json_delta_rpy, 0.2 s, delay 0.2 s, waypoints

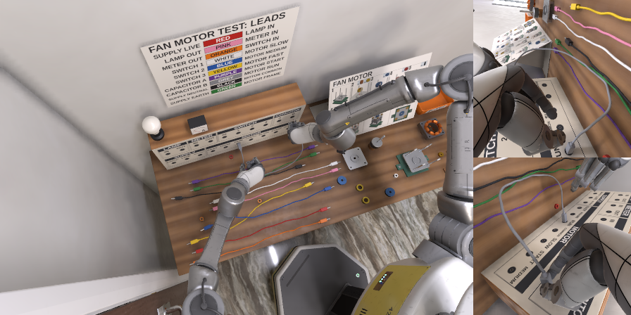R 624 -338 171, 51 -58 -64, 50 80 -32, 1, tips 17 38 134, 17 62 135, 7 49 67, -11 46 60. L 677 -115 112, 63 -39 -67, 53 85 0, 9, tips 16 -32 135, 16 -68 135, 7 -47 80, -11 -44 71. Base. Camera 480 174 1187, 22 -25 -94, -77 -64 -1

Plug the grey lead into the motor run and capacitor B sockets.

{"right": {"position": {"x": 8.6, "y": -6.0, "z": 1.0}, "grip": 0.00, "thumb": {"thumb_x": 1.1, "thumb_y": 12.7, "thumb_z": -4.1}, "index": {"index_x": 2.0, "index_y": -13.4, "index_z": -5.0}, "middle": {"middle_x": -0.1, "middle_y": 0.0, "middle_z": -0.1}, "ring": {"ring_x": 0.1, "ring_y": -1.6, "ring_z": 1.6}}, "left": {"position": {"x": 0.8, "y": -0.7, "z": -0.1}, "grip": 0.08, "thumb": {"thumb_x": 0.5, "thumb_y": -0.8, "thumb_z": -0.9}, "index": {"index_x": 0.3, "index_y": 0.7, "index_z": 0.0}, "middle": {"middle_x": -0.1, "middle_y": -0.1, "middle_z": 0.2}, "ring": {"ring_x": 0.0, "ring_y": 0.0, "ring_z": 0.1}}, "base": {"forward": 0.1, "left": -0.5, "turn_left": 0.0}}
